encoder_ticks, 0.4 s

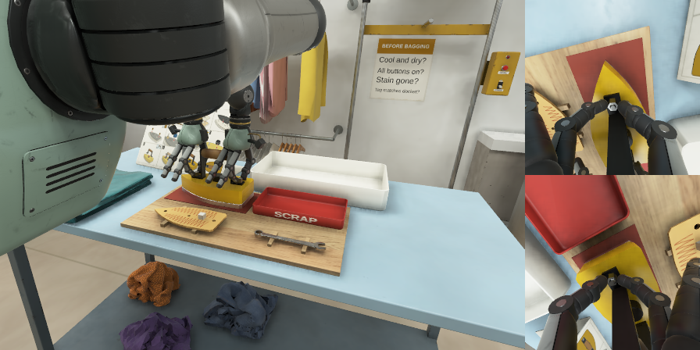R joints 101 12 -115 71 -72 18 -6, 619 -91 94, -1 0 -100, -91 41 1, 12, tips 0 -16 145, 23 98 133, 0 14 147, -23 98 133. L joints 106 6 -125 72 -62 25 -41, 621 56 93, 1 -1 -100, 95 -31 1, 12, tips 0 16 145, 23 -100 132, 0 -14 147, -23 -99 132. Torso joints 707. Base. Camera -168 -405 417, 89 28 -35, 31 -95 3
3202,2184,739,2858,1228,2251,1975,12,0,-16,145,23,98,133,0,14,147,-23,98,133,3258,2114,626,2866,1347,2333,1586,12,0,16,145,23,-100,132,0,-14,147,-23,-99,132,707,0,0,2048

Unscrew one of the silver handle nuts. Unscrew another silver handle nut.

3211,2181,723,2862,1240,2264,1908,0,0,-7,142,23,97,135,0,1,141,-23,96,134,3248,2112,643,2854,1324,2325,1644,0,0,8,141,23,-96,135,0,0,141,-23,-96,135,707,0,0,2048
